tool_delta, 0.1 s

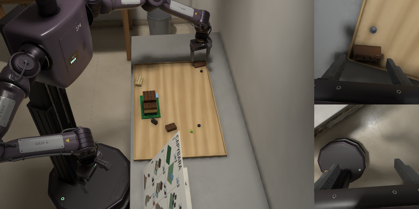R -279 1173 702, 0 100 0, -37 0 -93, 110. L 209 1227 1497, 0 100 -1, -96 0 -29, 80. Base. Camera 1286, -2 73 68, 100 3 0

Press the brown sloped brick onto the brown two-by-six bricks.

R500500500 L501501506 B500500500
